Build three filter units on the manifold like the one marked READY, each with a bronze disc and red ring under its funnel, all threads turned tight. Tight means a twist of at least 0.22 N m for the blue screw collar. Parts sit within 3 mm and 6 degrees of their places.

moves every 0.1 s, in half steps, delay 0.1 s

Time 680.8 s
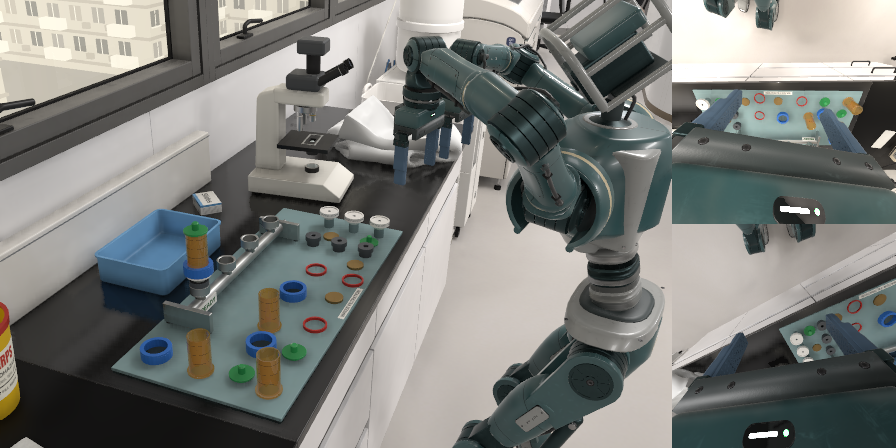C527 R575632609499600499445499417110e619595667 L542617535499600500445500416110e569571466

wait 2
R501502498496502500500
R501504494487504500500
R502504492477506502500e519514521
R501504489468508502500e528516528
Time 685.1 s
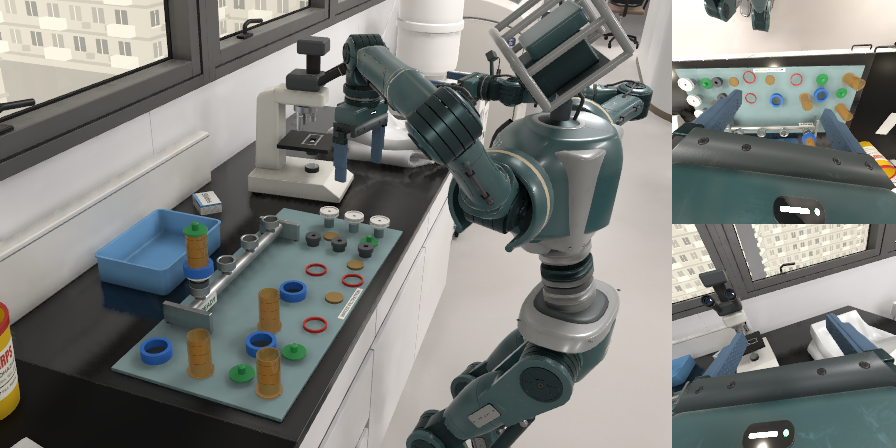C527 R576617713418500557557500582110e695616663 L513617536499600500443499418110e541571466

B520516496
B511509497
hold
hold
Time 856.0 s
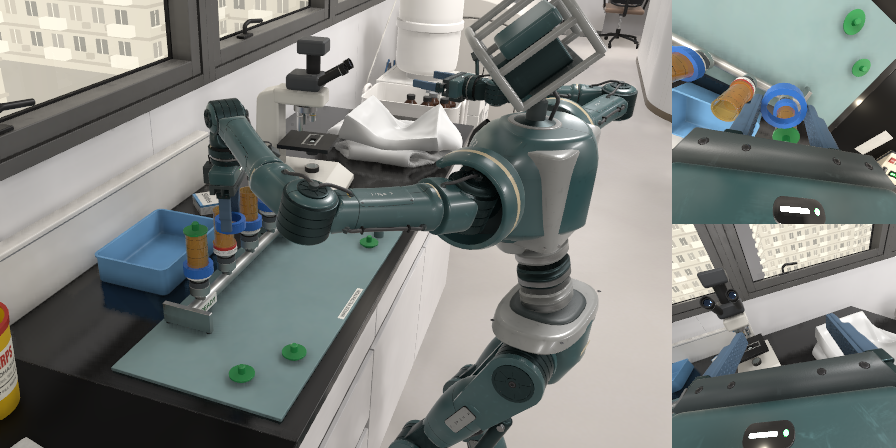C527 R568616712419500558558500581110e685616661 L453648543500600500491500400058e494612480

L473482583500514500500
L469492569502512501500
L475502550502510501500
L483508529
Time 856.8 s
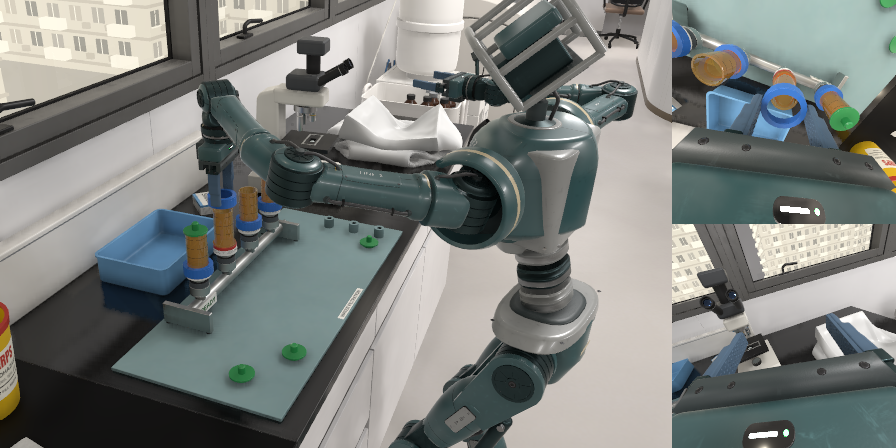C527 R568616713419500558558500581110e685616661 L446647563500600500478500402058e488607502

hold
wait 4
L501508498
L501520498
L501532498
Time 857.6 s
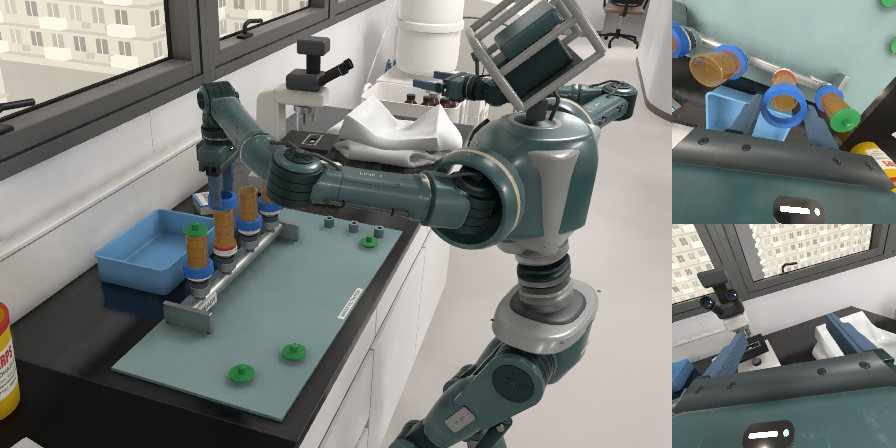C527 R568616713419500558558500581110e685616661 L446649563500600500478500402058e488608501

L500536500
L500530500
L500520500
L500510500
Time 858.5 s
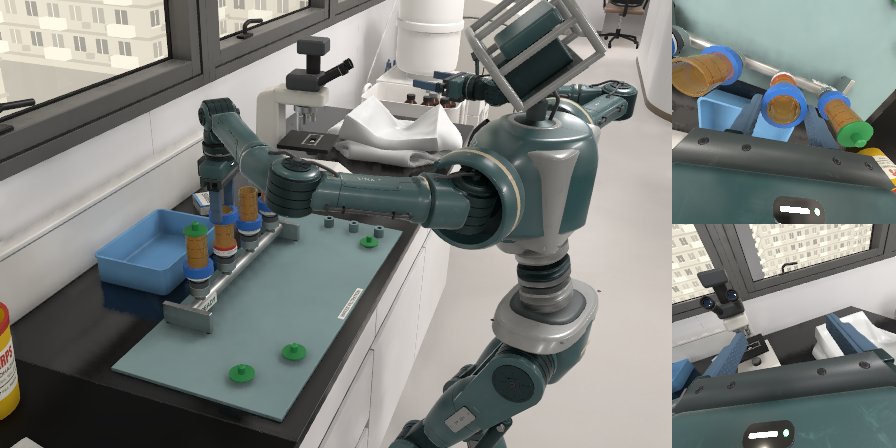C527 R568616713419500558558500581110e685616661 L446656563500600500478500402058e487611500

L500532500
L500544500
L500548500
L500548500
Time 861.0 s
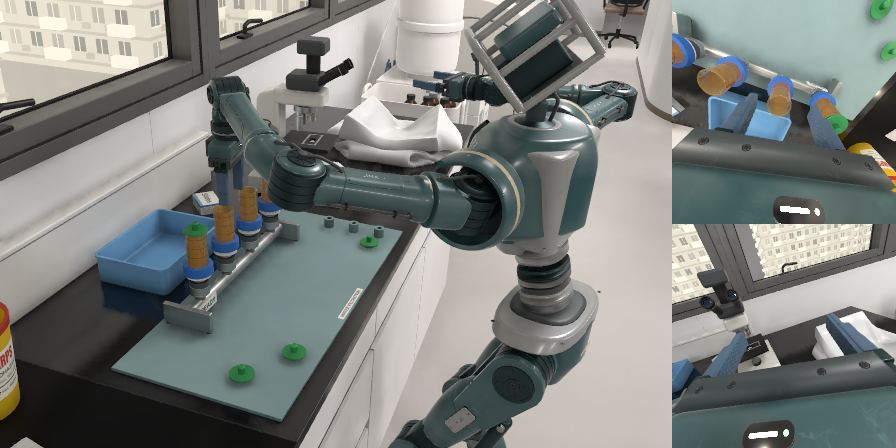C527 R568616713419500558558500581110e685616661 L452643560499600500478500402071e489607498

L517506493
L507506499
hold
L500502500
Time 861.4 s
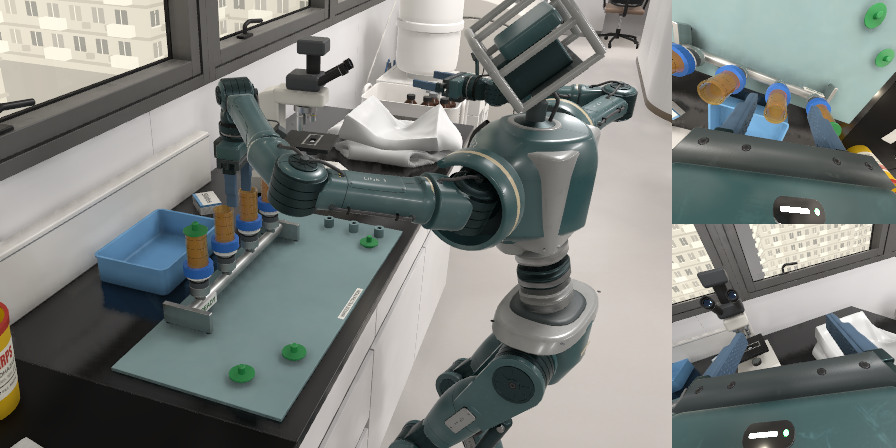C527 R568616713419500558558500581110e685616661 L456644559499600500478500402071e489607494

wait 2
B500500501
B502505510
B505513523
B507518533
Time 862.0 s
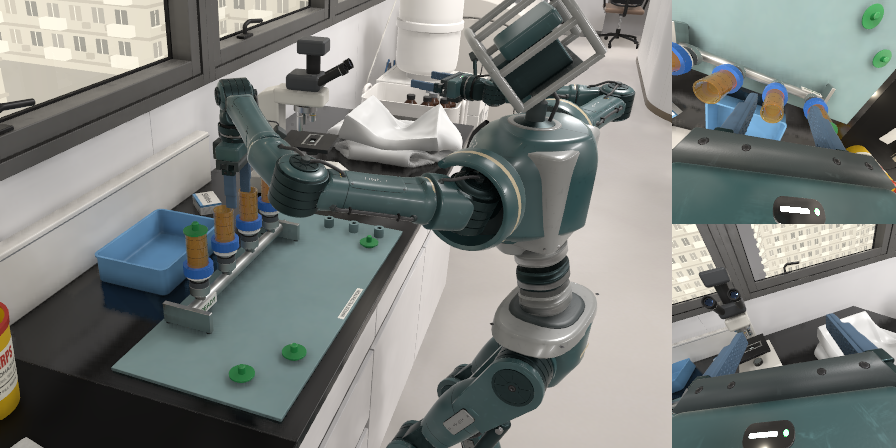C527 R564617711418500557557500582110e683616662 L455644556499600500480500402071e489607493

B506518532
B504511521
hold
hold
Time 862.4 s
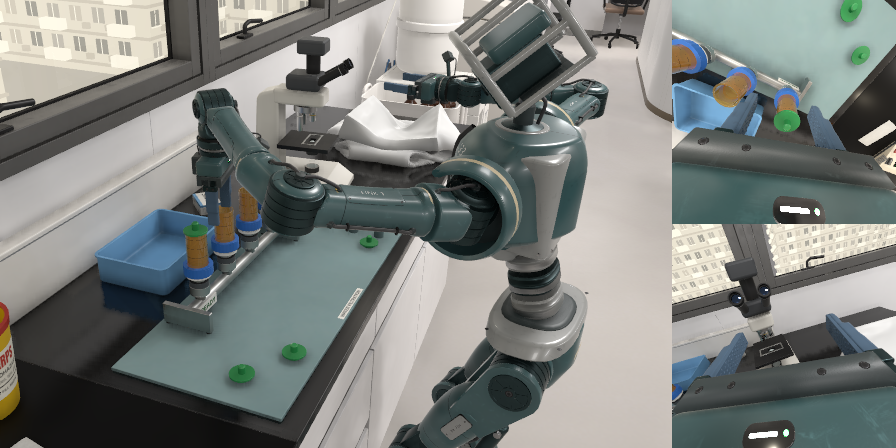C527 R546616703413500550550500587110e668616664 L449645539500600500488500401071e489607479

hold
hold
hold
hold
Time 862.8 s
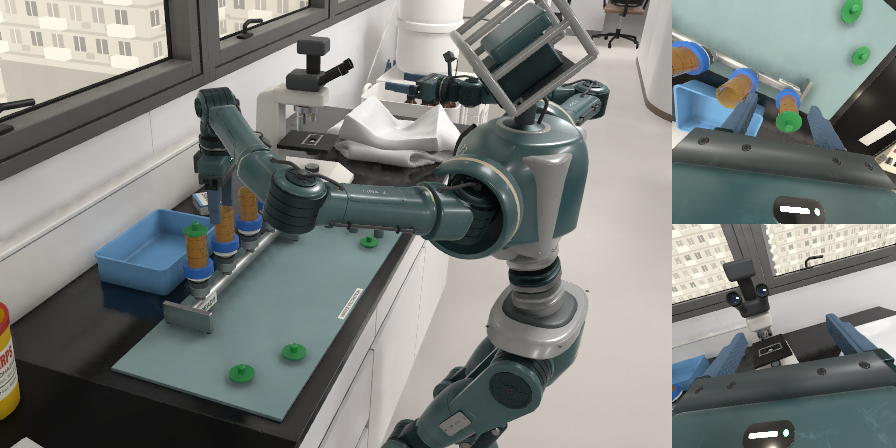C527 R547616704414500550550500586110e668616664 L449644541500600500487500401071e489607479

R500500500500500500462 L500500500500496500500
R497502496 L499500502500472500500
R495504493 L499502506500444500500
R486508484500498500500 L497504519501416498500
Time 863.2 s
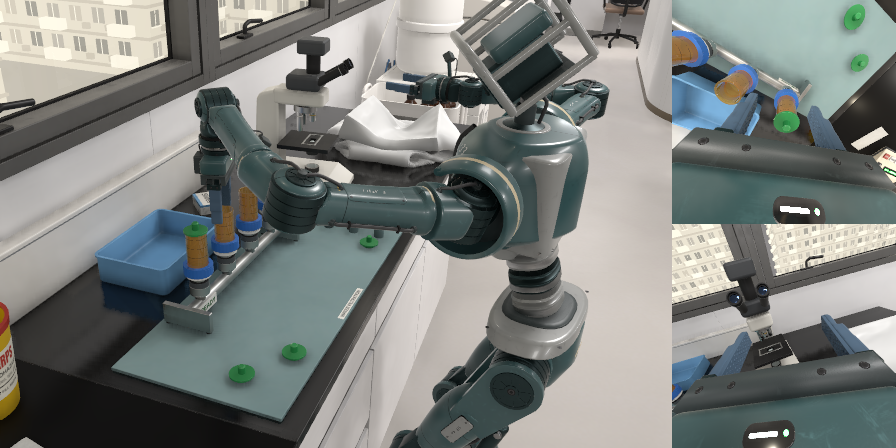C527 R546617703414500550550500586089e668616664 L449644541499600500508500400071e489607480

R475514474500496500500 L495506531501398498500
R460524455500492500500 L492510550501390498500
R450530439500492500500 L491514563499388497500e487490556
R443536426500490500500 L490514567499388497500e489486562
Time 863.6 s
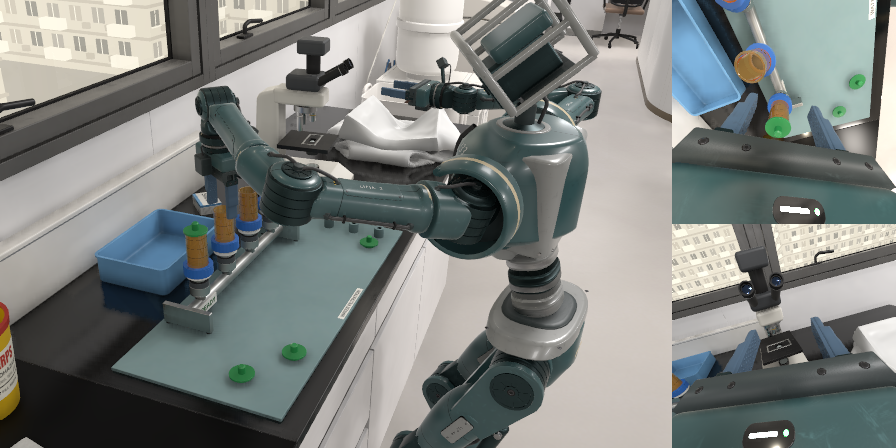C527 R540620696412500547547500588072e664618667 L448646549500600500568500427071e487607485

R438538419500488500500 L490512564500386500500
R436540414500488500500 L492510550500386500500
R439542413500488500500 L494508533500388500500
R443542410500488500500 L497504519500388500500
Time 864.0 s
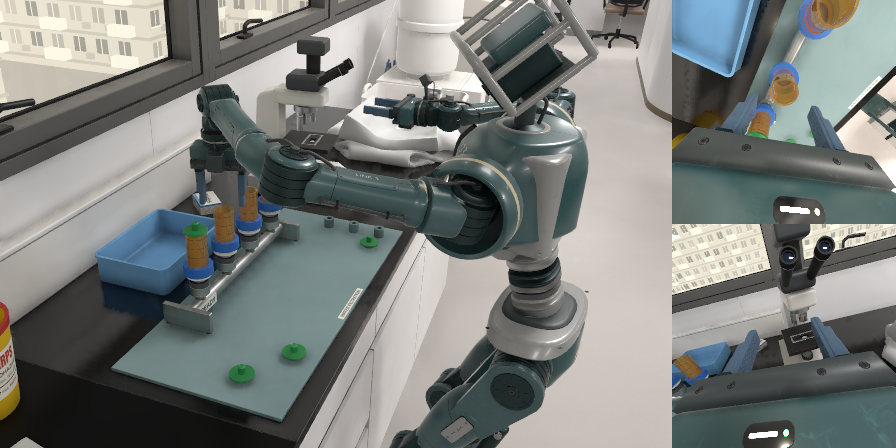C527 R525630677408500539539500592072e648626676 L446649562500600500599500512071e485605498

R443540410500488500500 L498502508500388500500
R444540408500488500500e410542517 L499500502501388498500
R445542409500488500500 L500500500501388498500
R448540408500488500500 L500500500500388500500
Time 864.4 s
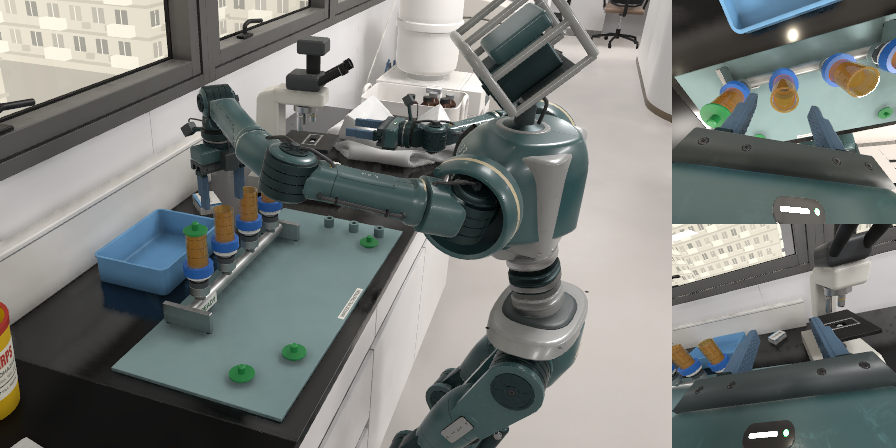C527 R515638660405500532532500595072e634633679 L446649563500600500566500575071e485604500

R449544407500488500500 L500500500500388500500
R449542407500488500500 L500498500501386498500e503488499
R452542406500488500500 L500500500501388498500
R454540405500488500500 L500500500499388497500
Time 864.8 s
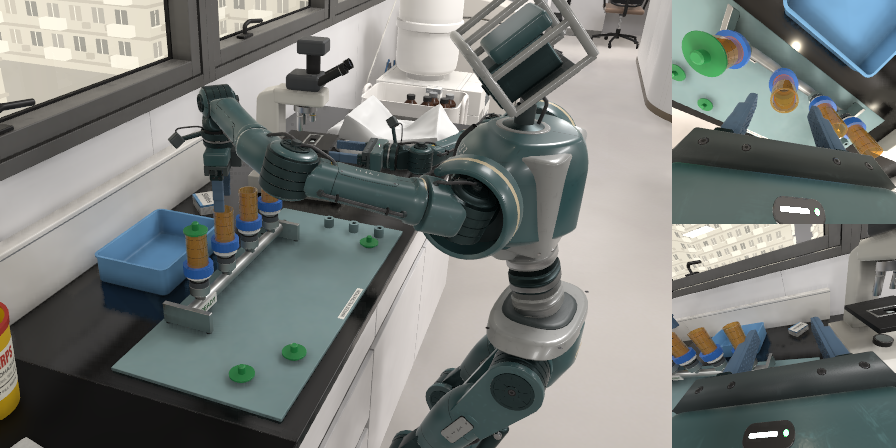C527 R503647640403500523523500597072e614644678 L446649563500600500489500599071e486603499

R455542403500488500500e417546464 L500500500499388497500
R454542405500490500500e420542459 L500498500500386500500
R457542404500488500500e425540453 L500500500500388500500
R460542403500488500500 L500500500499388497500
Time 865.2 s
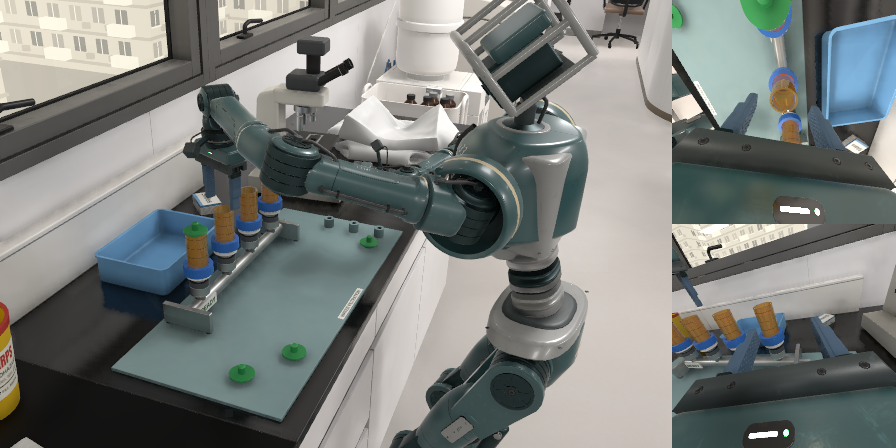C527 R493656620401500516516500599072e596655671 L446649563499600500420499559071e486601499

R460542403500488500500 L500500500499390497500
R460540403500488500500 L500500500501406498500
R461540401500488500500 L500500500500428500500
R463540400500488500500 L500500500500458500500
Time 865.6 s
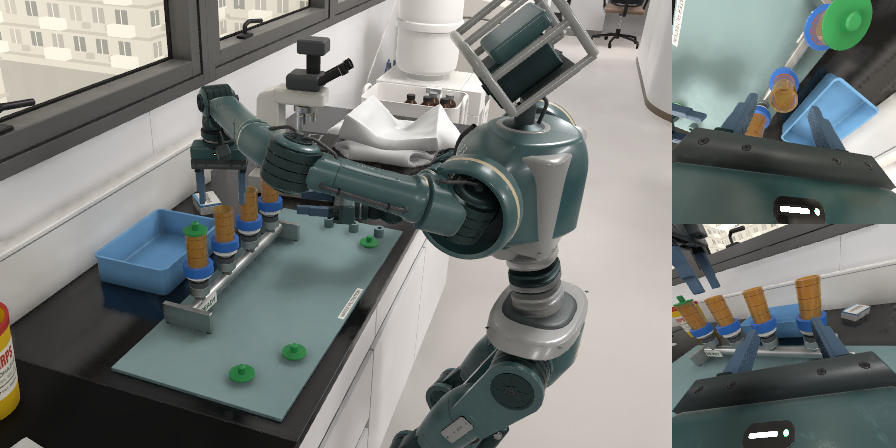C527 R483666597400500506506500600072e579665655 L446649563500600500401500485071e487600500

R462540402500488500500 L500500500
R463540405500488500500e453516433
R464538408500488500500
R466532417501490498500
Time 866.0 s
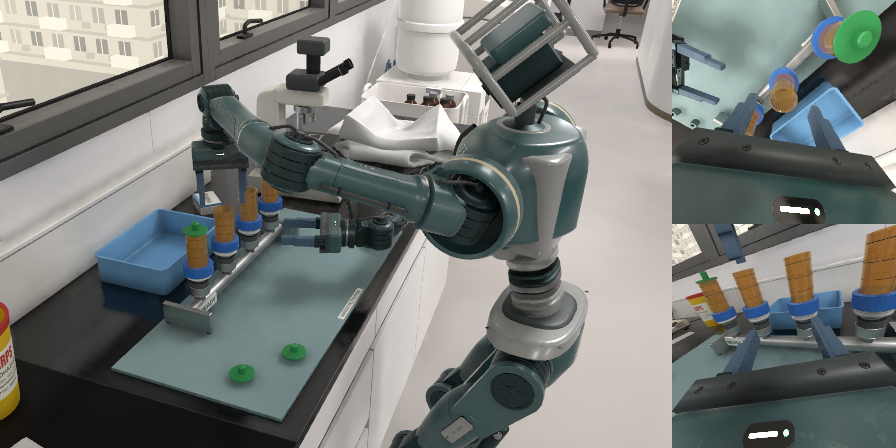C527 R474674576400499498498500600072e569670640 L446649563499600500402499478071e487600499

R468528430501490498500
R472520450
R477512470500496500500
R485506486
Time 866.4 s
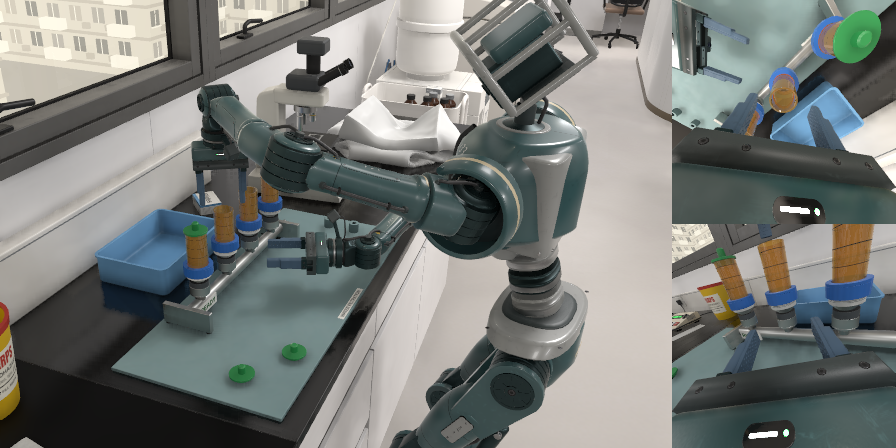C527 R468679565400500493493500600072e564671630 L446649563499600500402499478071e487600499

R491502495500498500500
hold
hold
hold
hold
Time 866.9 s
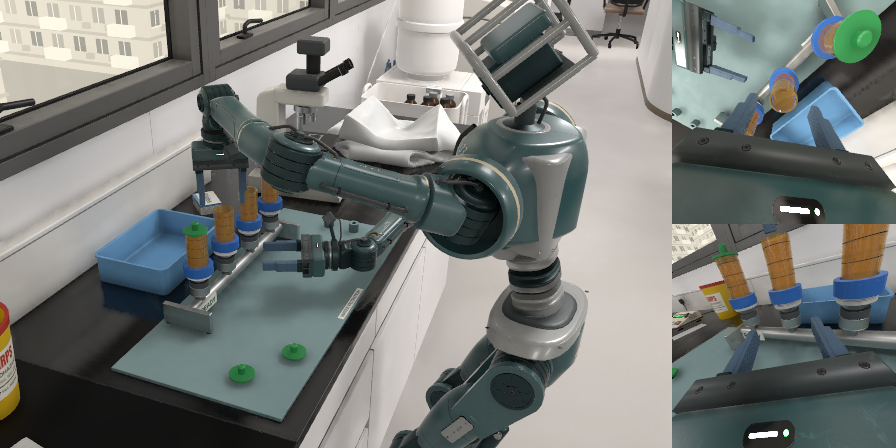C527 R467679564400500492492500600072e564671629 L446649563499600500402500478071e487600499

R490500502 L500510500
R478498504 L501520498
R460496509 L499538497
R445496510 L499554497
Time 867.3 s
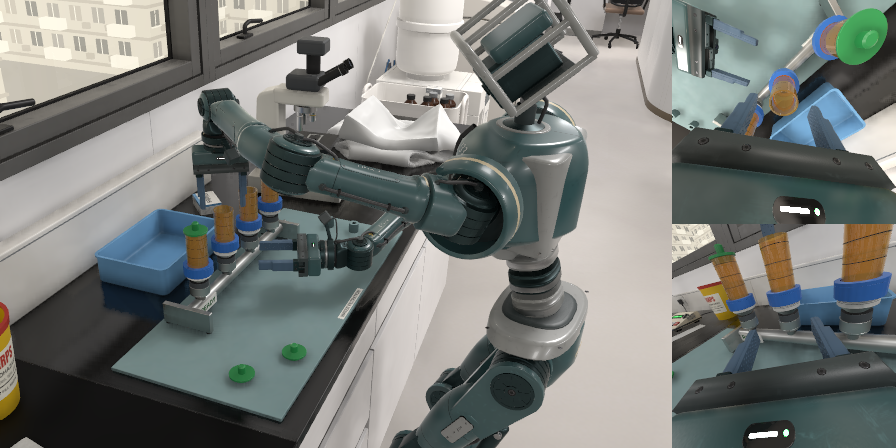C527 R464679565400500492492500600072e563670629 L446652563499600500402499478071e486601499

R436498503 L500566500
R429500498 L500568500e494522499
R436500494 L500562500e496518500
R446500495 L500552500
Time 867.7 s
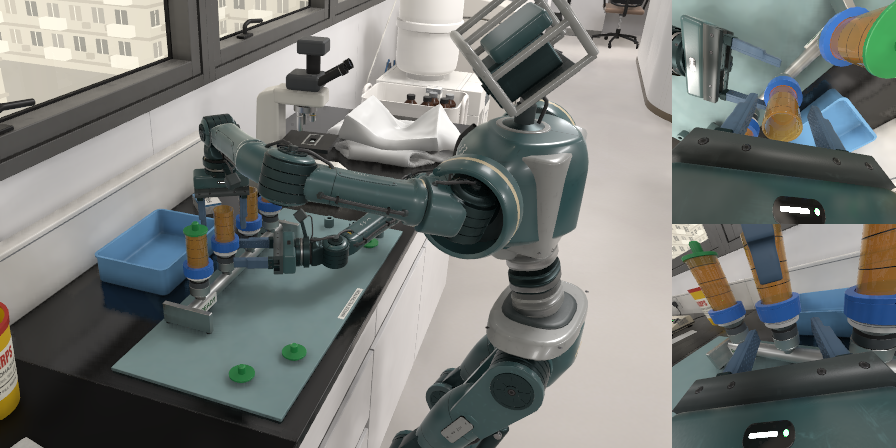C527 R450678566400500492492500600072e558666623 L446665563499600500402499479071e485606498

R462500496 L502536501
R477500497 L502522501
R489500499 L500510500
hold
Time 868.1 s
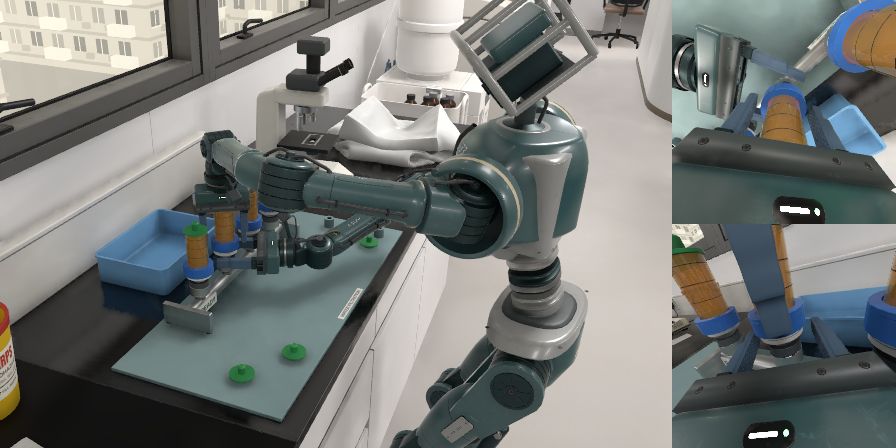C527 R442678565400500492492500600072e554663615 L446672563499600500402499479071e485609498

hold
R502500501501500498470 L500500500500500500483
hold
R500500500500500500500
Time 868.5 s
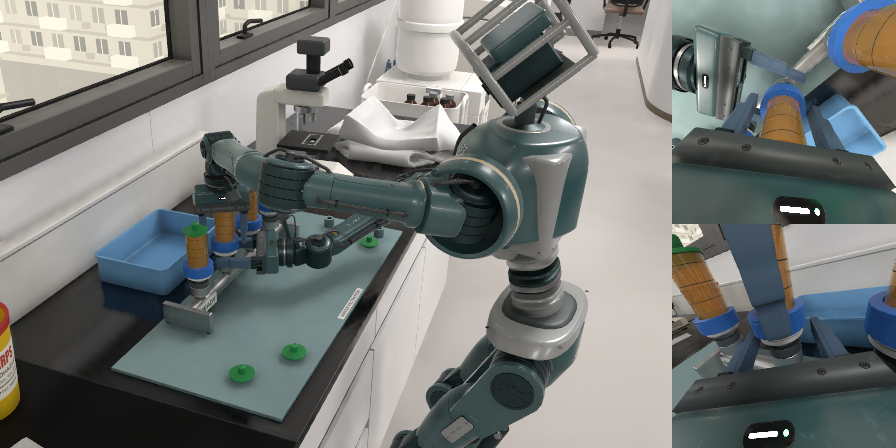C527 R442678565400500492492500600061e554663615 L446673563499600500402499479061e485609498

hold
hold
hold
L501500498500498500493
L501500498500498500504
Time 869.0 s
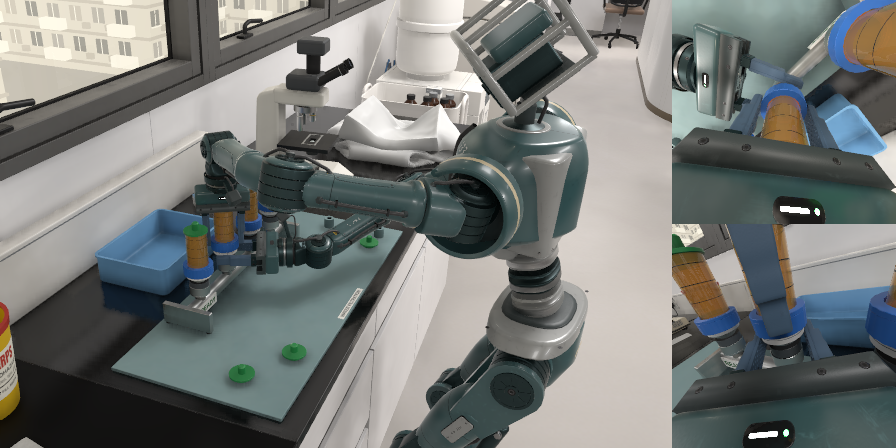C527 R442678565400500492492500600049e554663615 L446673563499600500402499479059e485609498

R499500502500500500490
hold
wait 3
L501500498498528499500
L501500498498558499500
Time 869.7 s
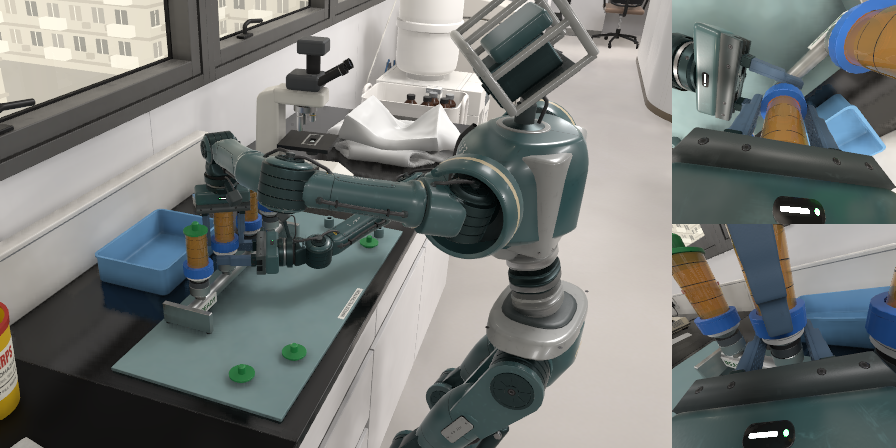C527 R442678565400500492492499600049e554663615 L446673563499600500403499478058e485609498

L500500500500584500500
L500498500500602500500
L501498498499610502500
L501498498499610502500
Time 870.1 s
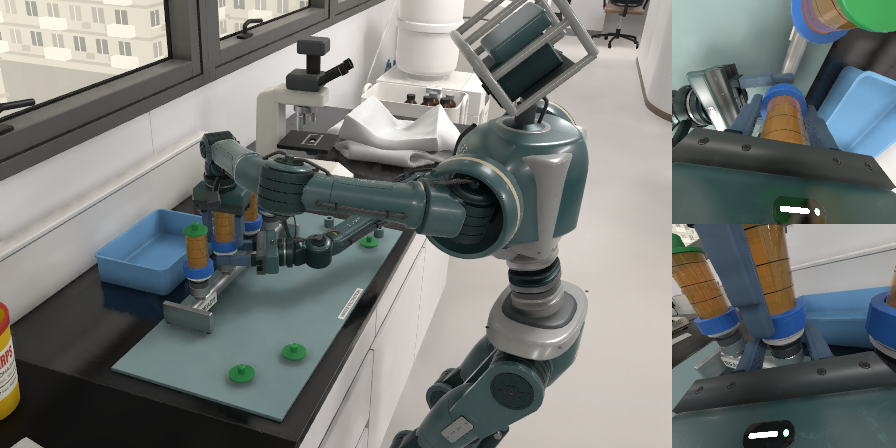C527 R442678565400500492492500600049e554663615 L446673563500600500406500534058e484610498

L501498498499612502500
L501500498500612500500e500502500
L501500498500610500500
L503498499499610502500
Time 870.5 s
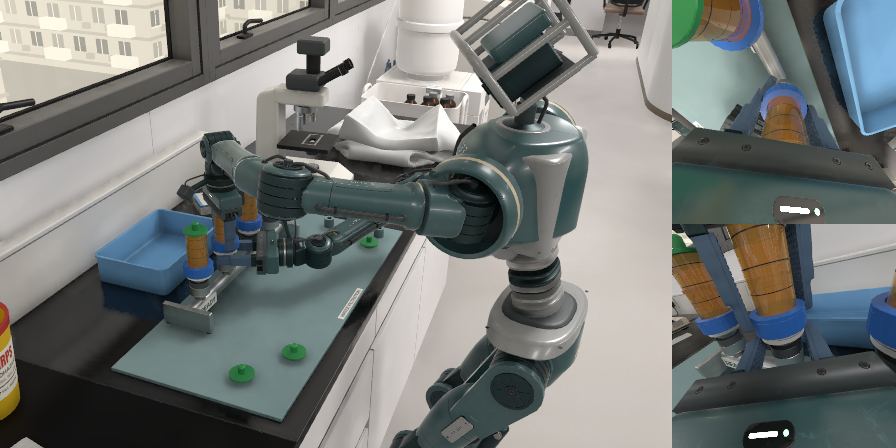C527 R442678565400500492492499600049e554663615 L446673563499600500460500592058e484612498

L501498498499610502500
L501498498499610502500
L501498498500612500500
L502498496499612502500e500496500
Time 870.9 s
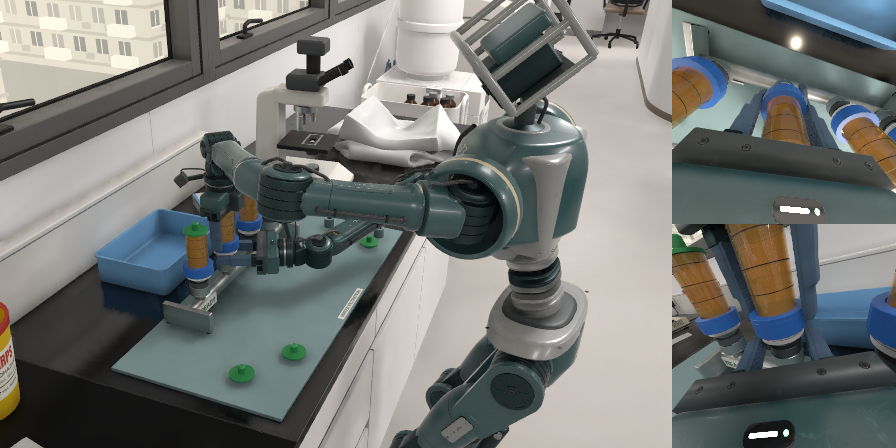C527 R442678565400500492492499600049e554663615 L446673563499600500539500592058e484613498

L502498496499612502500
L502498496499610502500
L500498496499610502500
L500498496499610502500
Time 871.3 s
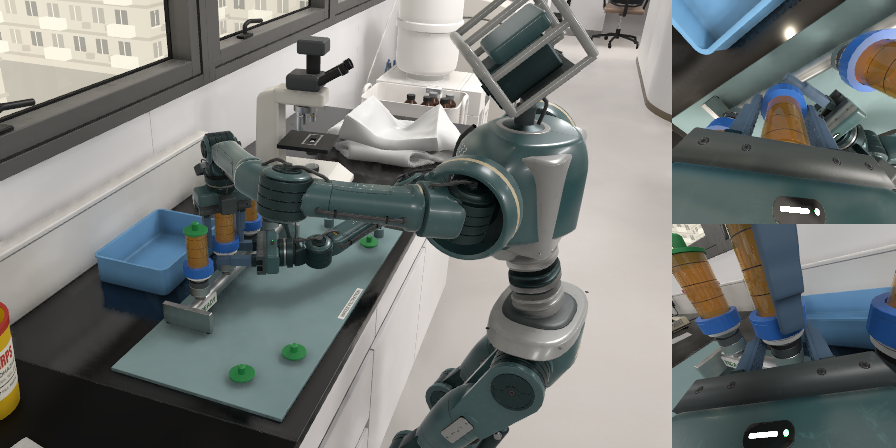C527 R442678565400500492492499600049e554663615 L446673563499600501594501535058e484613498

L500498496499612502500
L498498495499612502500
L497498496499610502500
L497498496499610502500e500498500
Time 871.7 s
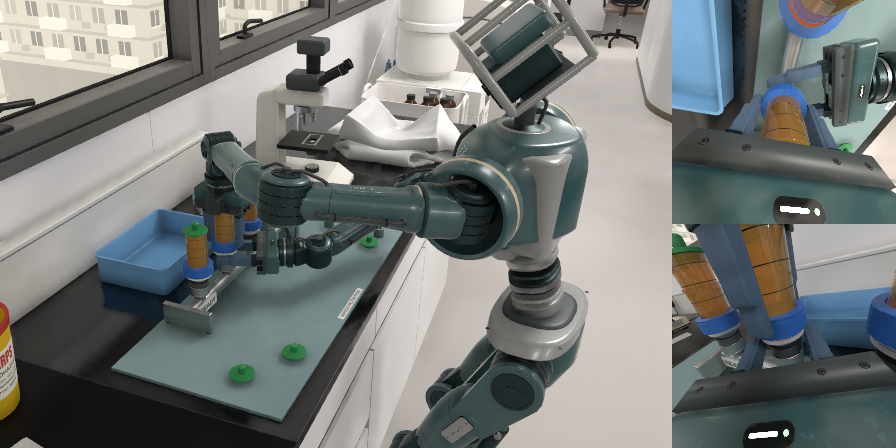C527 R442678565400500492492499600049e554663615 L446673563500600501590501456058e484615497

L497498496499610502500
L497498496498610504500
L497498496498610504500
L497498496501610503500
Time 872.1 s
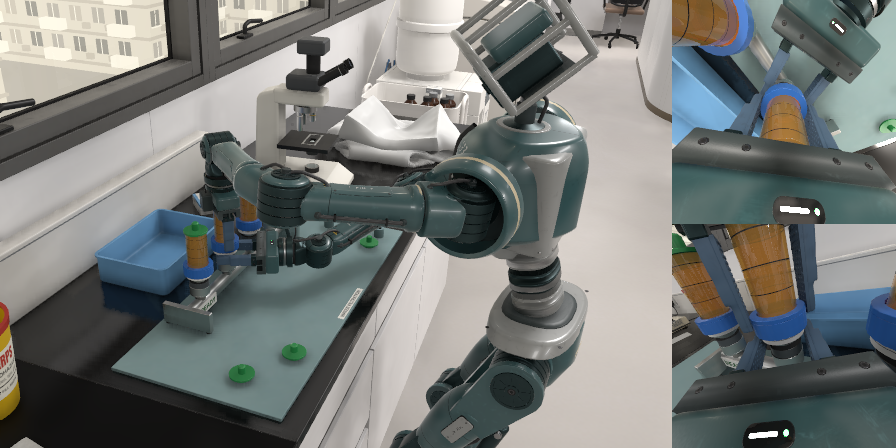C527 R442678565400500492492499600049e554663615 L446673563500600500529500404058e484615498

L497498496501610503500
L498496499499608502500e502494501
L498496499499594502500
L498496499500572500500
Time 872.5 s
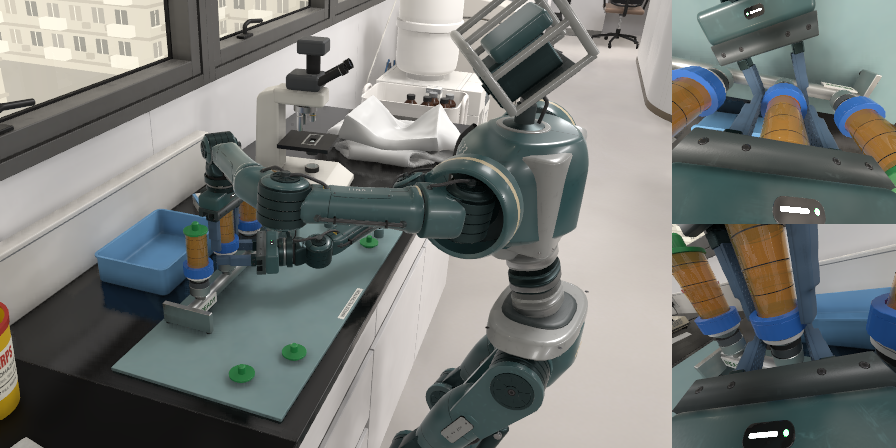C527 R442678565400500492492499600049e554664616 L446673563500600500444500417058e484616498

L498496499502540501500
hold
L499496497500502500500
hold
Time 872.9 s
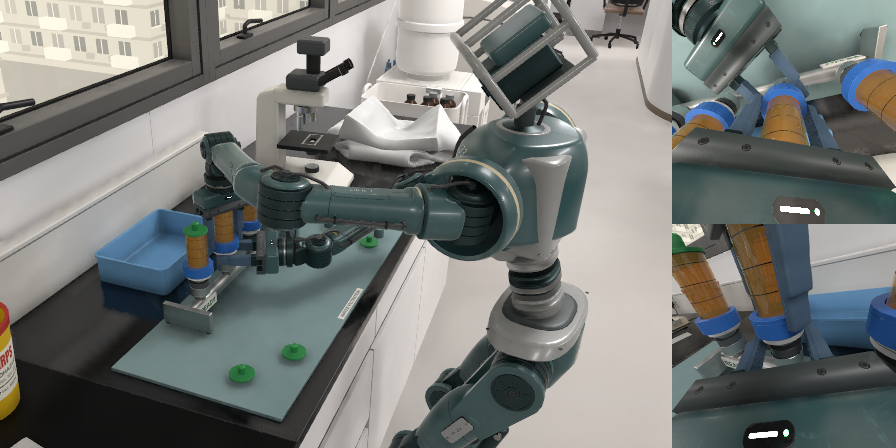C527 R442678565400500492492499600049e554664616 L446673563500600500425500434058e484616497

hold
L498496499500500500511
hold
hold
hold
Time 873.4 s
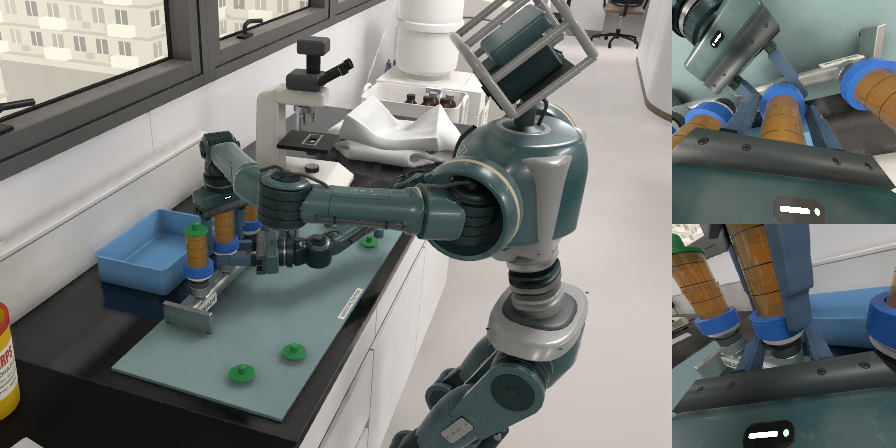C527 R442678565400500492492500600049e554664616 L446672563500600500425500434069e484616497

L502500501500494500500
L502500501500472500500
L500500500500446500500
L500502500498418499500
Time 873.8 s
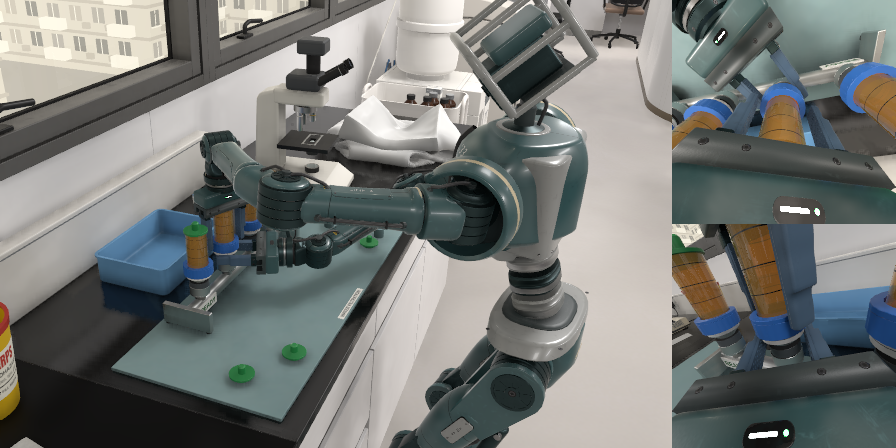C527 R442678565400500492492500600049e554664616 L446672563500600500431500428069e484616497

L500502500498400499500
L499500502501392498500
L499500502501390498500
L500500500501390498500e499490502
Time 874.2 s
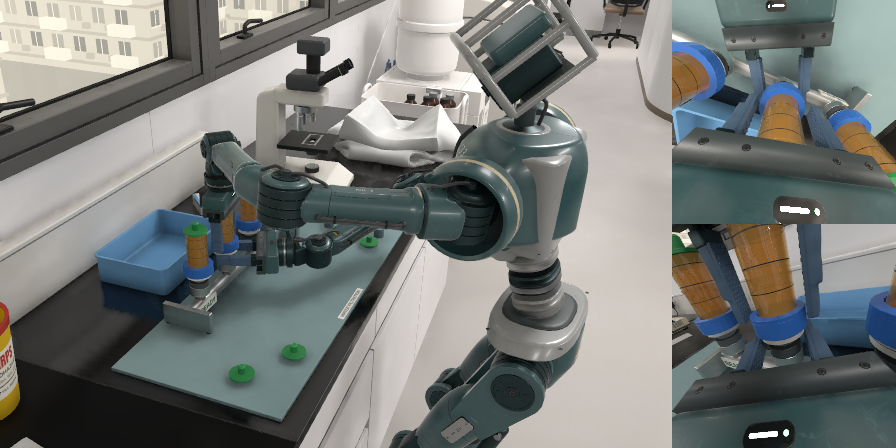C527 R442678565400500492492500600049e554664616 L446672563500600500502500400069e484616497

L500502500499390497500
L500500500500390500500
L500502500500390500500
L500500500501390498500
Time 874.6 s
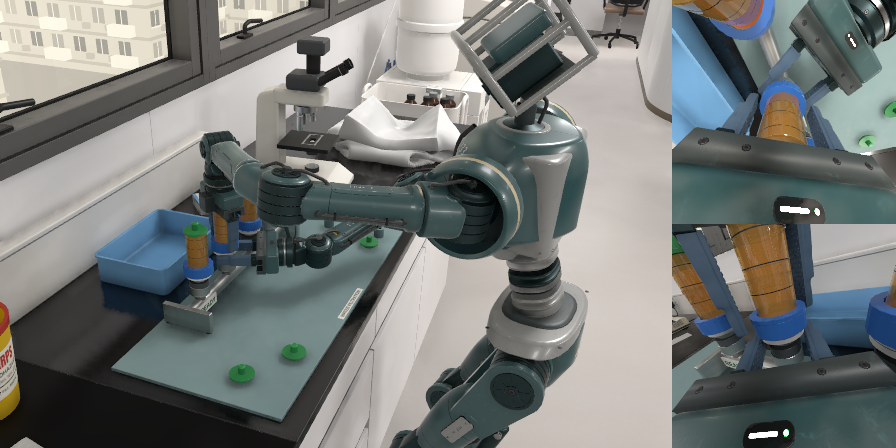C527 R442678565400500492492500600049e554663615 L446673563499600500574501433069e484614497

L500500500499390497500
L500500500499390497500
L500500500500392500500
L500500500500390500500e502492496
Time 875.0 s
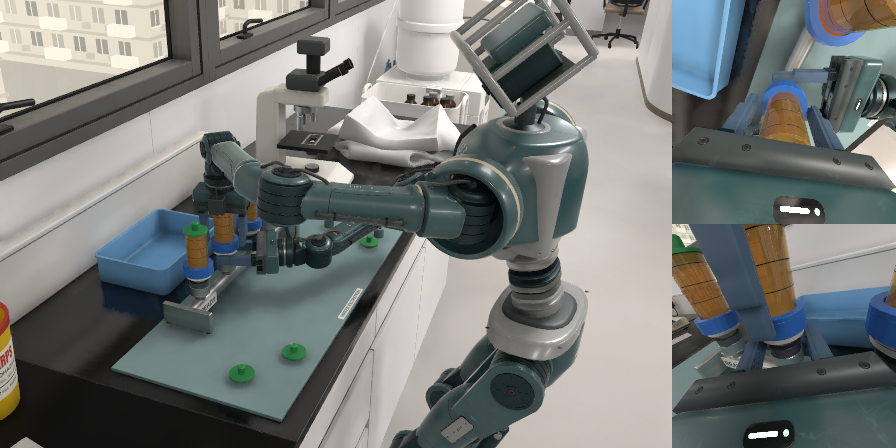C527 R442678565400500492492500600049e554663615 L446673563500600500600500497069e484614498

L500500500501390498500
L499500502501390498500
L500500500499390497500
L502500501499390497500
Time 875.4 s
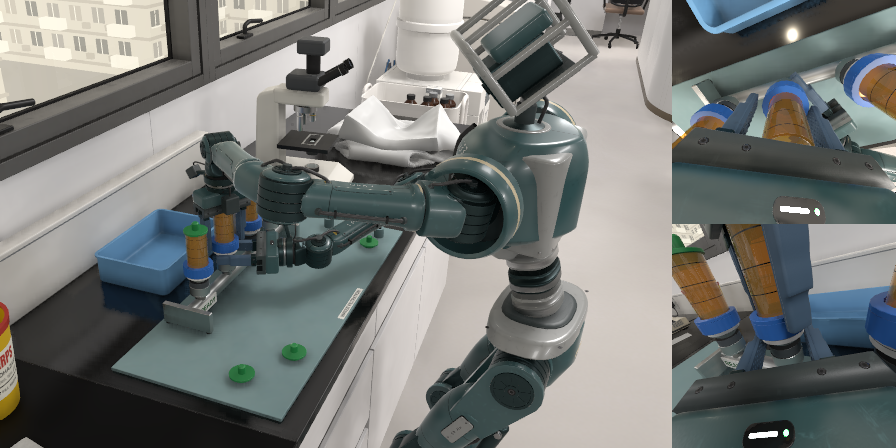C527 R442678565400500492492500600049e554663615 L446673562499600500571500571069e484613497

L502500501498390499500e502492501
L499500502500392500500
L499500502500390500500
L500500500499390497500
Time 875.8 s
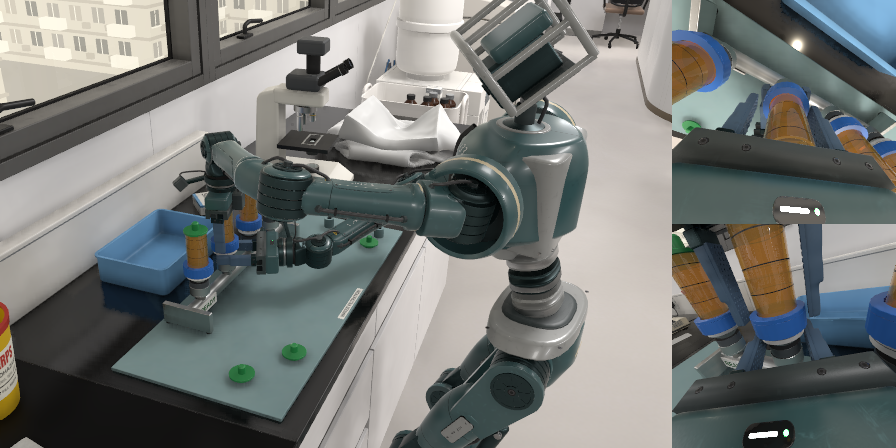C527 R442678565400500492492500600049e554663615 L446673563499600500498500600069e484612498

L500502500499390497500e502492501
L500502500501390498500
L500500500501390498500
L500500500499390497500
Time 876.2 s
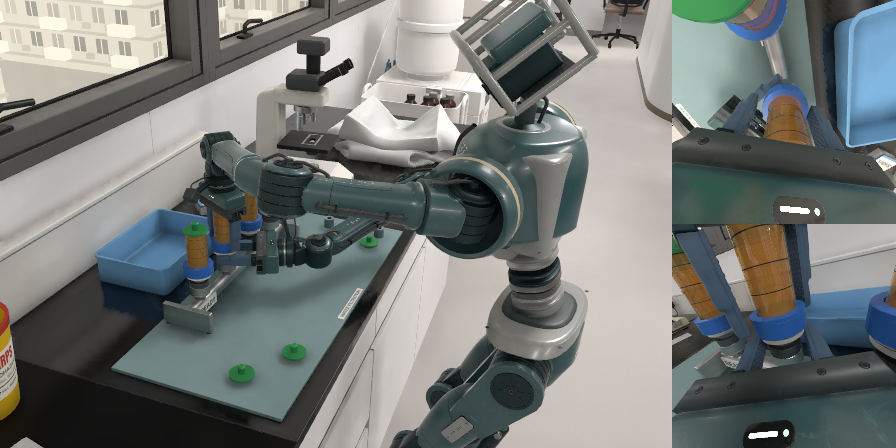C527 R442678565400500492492500600049e554663615 L446673563500600501419499559069e484611498

L500500500498394499500
L500500500498408499500e503486504
L500500500500430500485
L499500502500460500500
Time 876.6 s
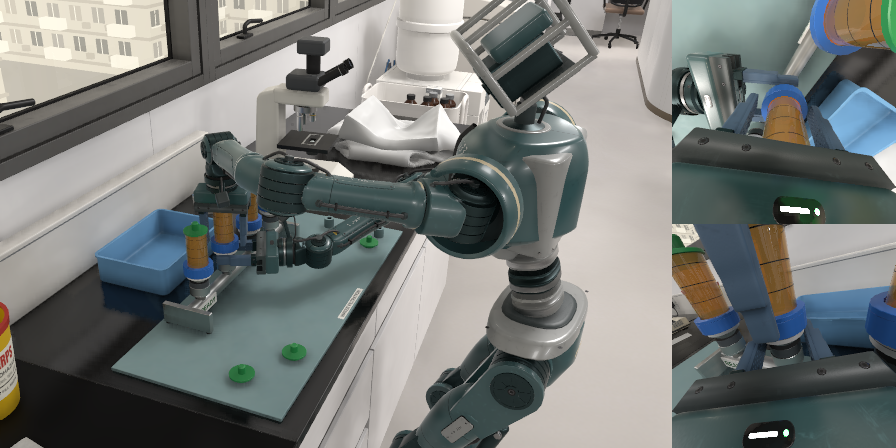C527 R442678565400500492492500600049e554663615 L446673563499600500400499491069e485609498

hold
L500500500
hold
L500500500500500500493
L500500500500500500504
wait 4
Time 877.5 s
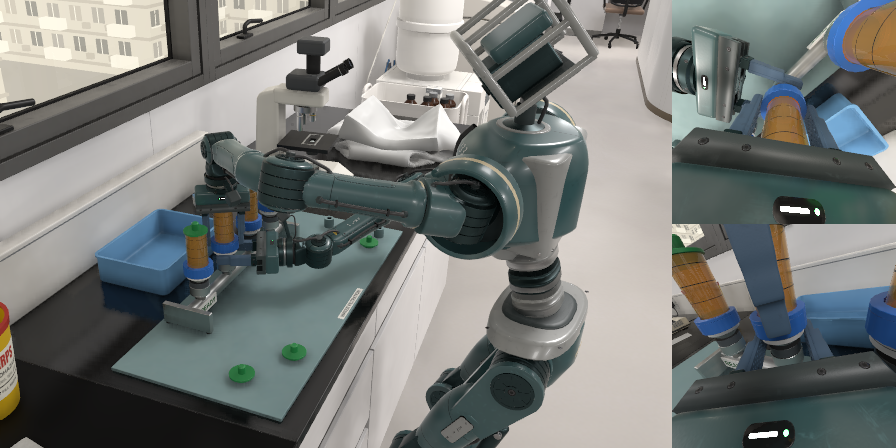C527 R442678565400500492492500600049e554663615 L446673563499600500402499480059e485609499

L500500500500526500500
L500500500500556500500
L500500500500584500500
L500500500500600500500
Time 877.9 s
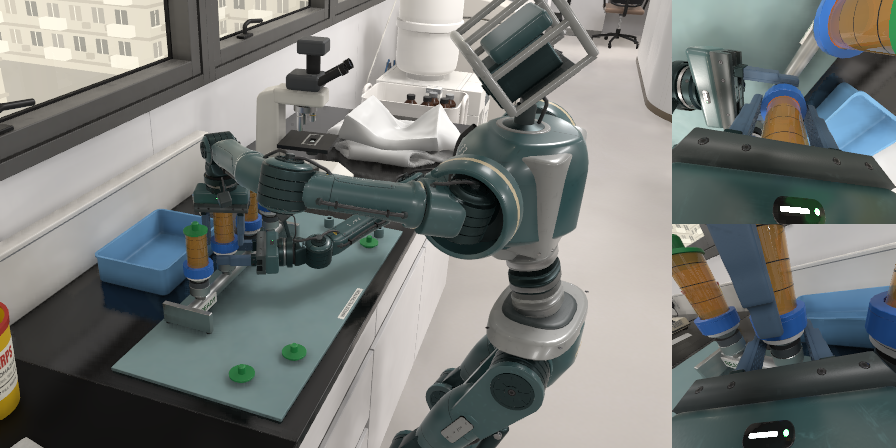C527 R442678565400500492492500600049e554663615 L446673563499600500400499507059e485609498

L500500500500608500500
L503500499499610502500
L503500499499612502500
L503500499499610502500
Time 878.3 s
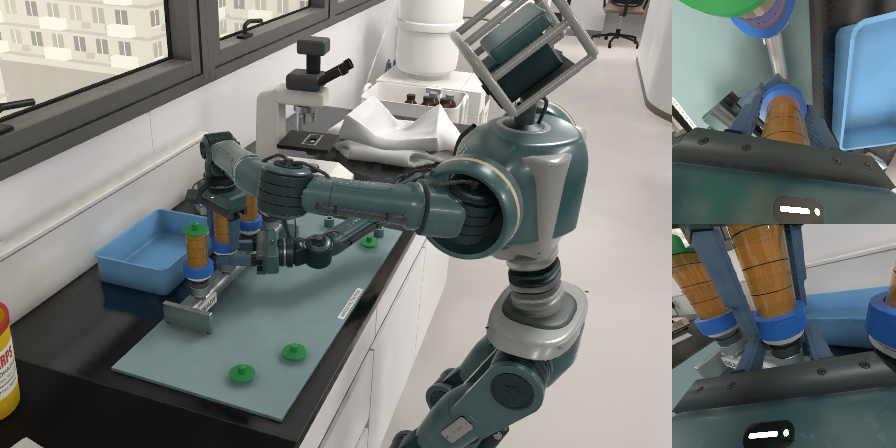C527 R442678565400500492492500600049e554663615 L446673563499600500435499576059e484611498

L503500499500610500500e500500500
L504500497498610499500
L504498497497610501500
L502500496499610502500
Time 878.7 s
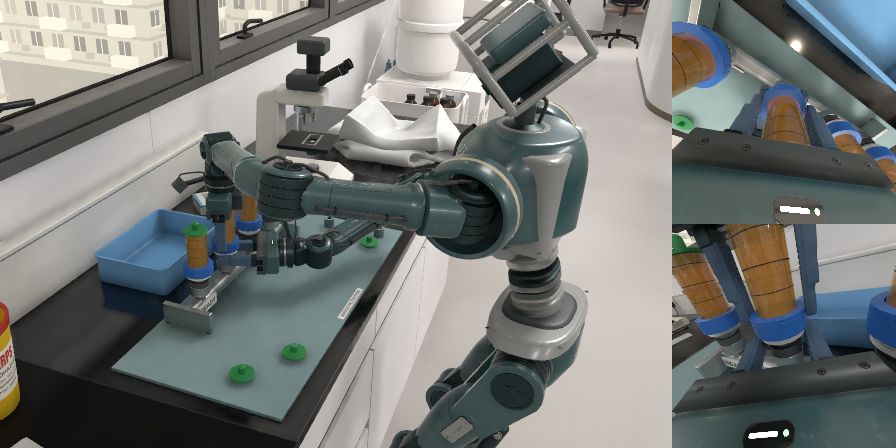C527 R442678565400500492492500600049e554663615 L446673563499600501520500598059e484612498

L502500496499610502500
L502500496497610501500
L502500496497610501500
L500498496497610501500e501500498
